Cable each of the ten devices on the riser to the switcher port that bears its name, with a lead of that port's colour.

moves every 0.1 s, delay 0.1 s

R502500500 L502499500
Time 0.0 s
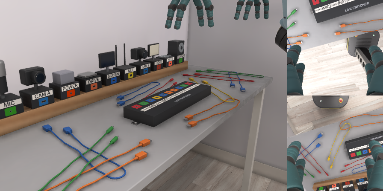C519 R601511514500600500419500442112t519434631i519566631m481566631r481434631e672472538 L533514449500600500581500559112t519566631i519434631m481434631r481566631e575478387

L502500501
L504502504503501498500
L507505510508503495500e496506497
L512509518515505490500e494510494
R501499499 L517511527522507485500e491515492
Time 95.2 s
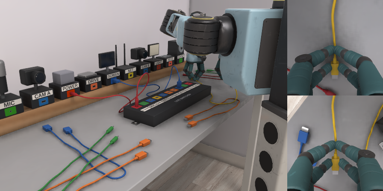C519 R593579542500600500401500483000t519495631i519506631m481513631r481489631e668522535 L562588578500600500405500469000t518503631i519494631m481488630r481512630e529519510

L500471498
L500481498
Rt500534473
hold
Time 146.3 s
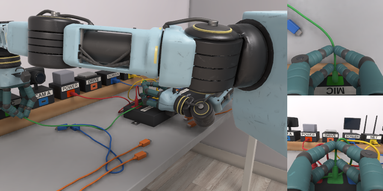C519 R501571470422486560561495579000t519495630i519507630m481509629r481492629e600532460 L411576427507600494437500423000t519504629i519490630m481491630r481509629e459519375

R500510502
R499510502
hold
hold
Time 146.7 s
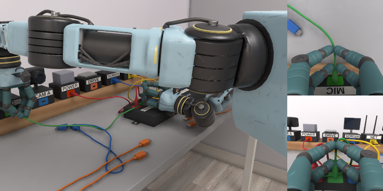C519 R502571470422486560561495579000t519495630i519507630m481509629r481492629e600532460 L411576427507600494437500423000t519504629i519490630m481491630r481509629e459519375

R499509502
R499508502
R498509503
R498510503
R499511502
R501511500
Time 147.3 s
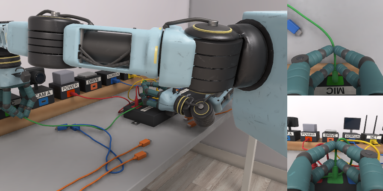C519 R501571470422486560561495579000t519495630i519507630m481509629r481492629e600532460 L411576427507600494437500423000t519504629i519490630m481491630r481509629e459519375

hold
R500511501
R499511502
hold
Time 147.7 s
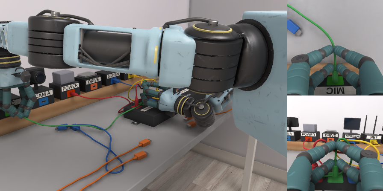C519 R502571470422485560561495579000t519495630i519507630m481509629r481492629e600533460 L411576427507600494437500423000t519504629i519490630m481491630r481509629e459519375

hold
hold
R499505502 L498501502t500518503i500489501m500488502r500512502
R499500502 L501500500t500521502i500488501m500486502r500514502
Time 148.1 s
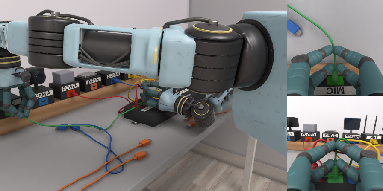C519 R502571470422485560561495579000t519495630i519507630m481509629r481492629e600533460 L411576427507600494437500423000t519504629i519490630m481491630r481509629e459519375

R500497502 Lt500516502i500489501m500485502r500515502
R501495501 Lt500503500i500496500m500494500r500506501
R501492500 L503494499t500497500m500500499r500499500
R501489500 L502490499i500501500m500503500
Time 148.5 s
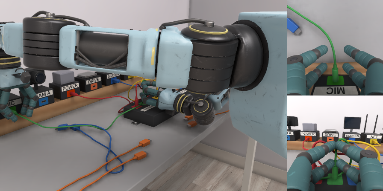C519 R501570470421488560561495579000t519495630i519507630m481509629r481492629e601531460 L411576428506600494437500422026t519522631i519480631m481478631r481522632e458519373

R501486500 L501484499
R501483499 L501478499
R501484499 L502468499m500501500
R502488499 L503462499
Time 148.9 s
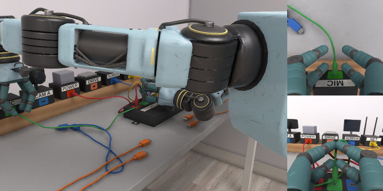C519 R501566470421488560561495579000t519495630i519507630m481509629r481492629e602529461 L411571428506600495437500422022t519519631i519481631m481480631r481519631e458517373

L502469499
R501496500 L502481499
hold
L502497499
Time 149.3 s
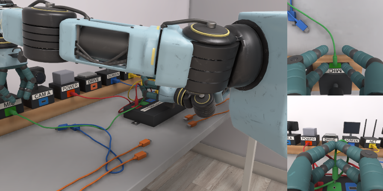C519 R501564470421488560561495579000t519495630i519507630m481509629r481492629e602527462 L411563427506600495437500422022t519519631i519481631m481481631r481519631e459514373

hold
hold
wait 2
R505505498498500501500
R507509497496500502500
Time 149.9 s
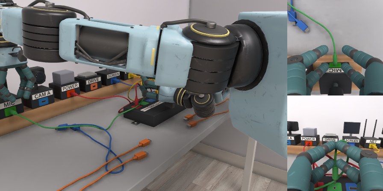C519 R501564470421488560561495579000t519495630i519507630m481509629r481492629e602527462 L411562427506600495437500422022t519519631i519481631m481481631r481519631e459514373

R505509501
R500506505
R496502510
R493501511
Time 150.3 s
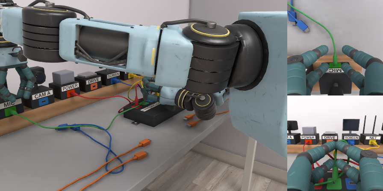C519 R502567472422488561561499579000t519495630i519507630m481509629r481492629e603529462 L411562427506600495437500422022t519519631i519481631m481481631r481519631e459514373

R492500512
R493499513
R493499512
R494498511
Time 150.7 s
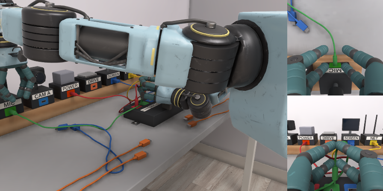C519 R499567475421488561561499579000t519495630i519507630m481509629r481492629e602529461 L411562427506600495437500422022t519519631i519481631m481481631r481519631e459514373

R500497502
R507495492
R512495483
R512495480
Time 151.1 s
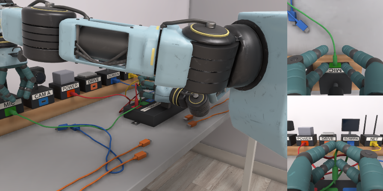C519 R499566475421489561561499579000t519495630i519507630m481509629r481492629e602529461 L411562427506600495437500422022t519519631i519481631m481481631r481519631e459514373

R509497483
hold
hold
hold
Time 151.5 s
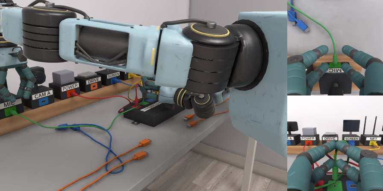C519 R501565471421489561561499579000t519495630i519507630m481509629r481492629e603528462 L411562427506600495437500422022t519519631i519481631m481481631r481519631e459514373

hold
R500487499e499491500
R499474498e502482502
R496462498e501477502
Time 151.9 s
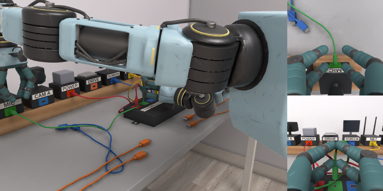C519 R501564471421489561561499579000t519495630i519507630m481509629r481492629e603528462 L411562427506600495437500422022t519519631i519481631m481481631r481519631e459514373

R493457498e501476501 Le501500503
R488457500e499476499
R484459501
R482464502
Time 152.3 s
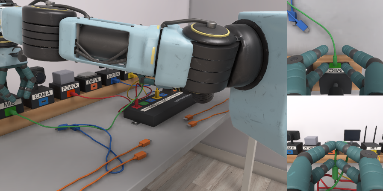C519 R498552470421489561561499579000t519495630i519507630m481509629r481492629e603521462 L411562427506600495437500422022t519519631i519481631m481481631r481519631e459514373

R482471502
R487481501
R493490501
hold
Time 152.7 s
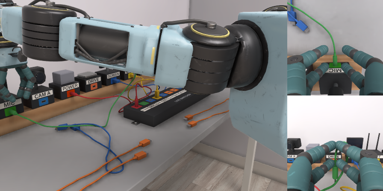C519 R493543471422489561561499579000t519495630i519507630m481509629r481492629e601516461 L411562427506600495437500422022t519519631i519481631m481481631r481519631e459514373

hold
hold
R512506501
R521513502501500501500
R528521500
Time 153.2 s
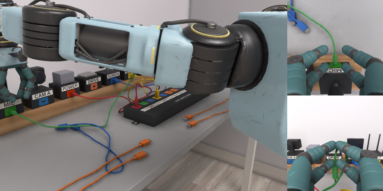C519 R493543471421489561561499579000t519495630i519507630m481509629r481492629e601516461 L411562427506600495437500422022t519519631i519481631m481481631r481519631e459514373

R527527496501500502500
R520532495
R511536495501500501500
R504536498501500501500
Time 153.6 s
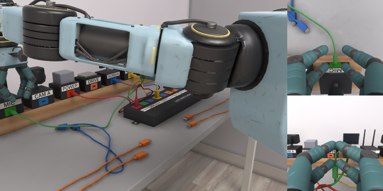C519 R501551471422487561561499579000t519495630i519507630m481509629r481492629e605519463 L411562427506600495437500422022t519519631i519481631m481481631r481519631e459514373

R502533499
R501523499
R502513499
hold
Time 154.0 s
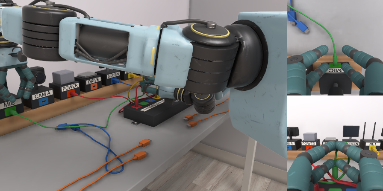C519 R501561471422486560561499579000t519495630i519507630m481509629r481492629e603526462 L411563427506600495437500422022t519519631i519481631m481481631r481519631e459514373

hold
hold
hold
R499488501
R499478501500500499500
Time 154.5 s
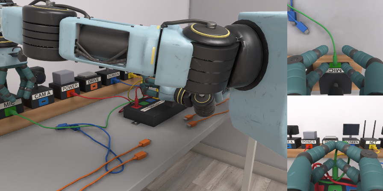C519 R501563471422486561561499579000t519495630i519507630m481509629r481492629e603527462 L411562427506600495437500422022t519519631i519481631m481481631r481519631e459514373

R502471499499500499500
R508474494499500499500
R512488492499500499500
R513503491499500499500
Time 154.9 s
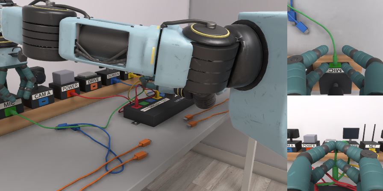C519 R502555470422487561561499579000t519495630i519507630m481509629r481492629e605521463 L411563427506600495437500422022t519519631i519481631m481481631r481519631e459514373

R510517493499500499500
R507522495499500499500
R504518497
hold
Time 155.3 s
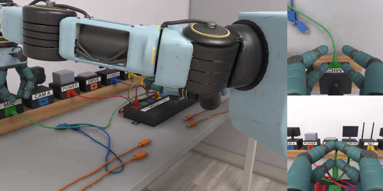C519 R505559468421489561561499579000t519495630i519507630m481509629r481492629e606523463 L411562427506600495437500422022t519519631i519481631m481481631r481519631e459514373

hold
R501501499
hold
hold
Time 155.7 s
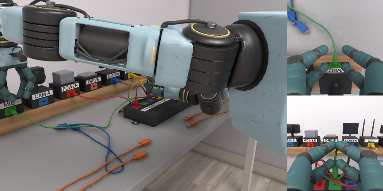C519 R505561468421489561561499579000t519495630i519507630m481509629r481492629e605525463 L411562427506600495437500422022t519519631i519481631m481481631r481519631e459514373

hold
hold
hold
hold
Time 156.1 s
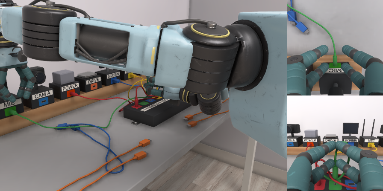C519 R505561468421489561561499579000t519495630i519507630m481509629r481492629e605525463 L411562427506600495437500422022t519519631i519481631m481481631r481519631e459514373

R496488504
R491476507
R486465509
R485460507
R485457500
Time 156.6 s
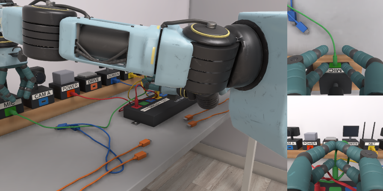C519 R502556470421489561561499579000t519495630i519507630m481509629r481492629e605522463 L411562427506600495437500422022t519519631i519481631m481481631r481519631e459514373

R487457492
R496463483
R507470477500500500500
R520484475e506486501
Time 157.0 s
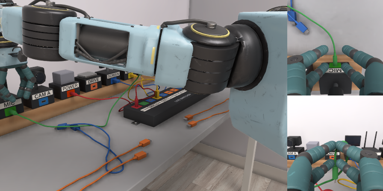C519 R498542468421490561561499579000t519495630i519507630m481509629r481492629e605514462 L411563427506600495437500422022t519519631i519481631m481481631r481519631e459514373

R528497477
R527514489
R520528501
R509534513
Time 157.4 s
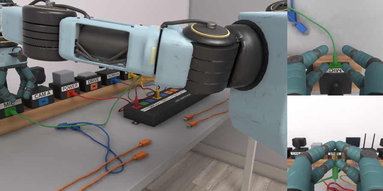C519 R504541462421490561561499579000t519495630i519507630m481509629r481492629e607512463 L411562427506600495437500422022t519519631i519481631m481481631r481519631e459514373

R500533520
R491524522
R486514519
R488506513
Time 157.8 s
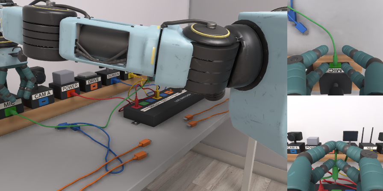C519 R505551468421489561561499579000t519495630i519507630m481509629r481492629e606518464 L411562428506600495437500422022t519519631i519481631m481481631r481519631e459514373

hold
hold
hold
R501499500
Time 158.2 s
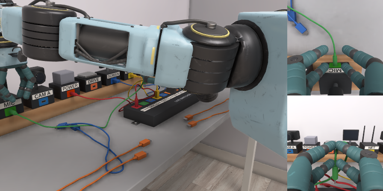C519 R502552470421489561561499579000t519495630i519507630m481509629r481492629e606519463 L411562427506600495437500422022t519519631i519481631m481481631r481519631e459514373

hold
L504499501t500494500i500505500m500506500r500494500
L516499507
L530499515t500494500i500505500m500506500r500494500
L544499523501500501500t500494500i500505500m500506500r500494500
L553499528t500494500i500505500m500506500r500494500
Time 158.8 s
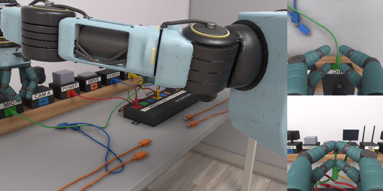C519 R502552470421490561561499579000t519495630i519507630m481509629r481492629e606519463 L415563429506600494437500422012t519514631i519485631m481486631r481514631e459514372

L557499531502499501500t500494500i500505500m500506500r500494500
L559500532502499501500t500494500i500505500m500506500r500494500e501497505
L560503532502499501500i500505500m500505500r500495500e502496508
L561507531t500499499m500502499r500498499
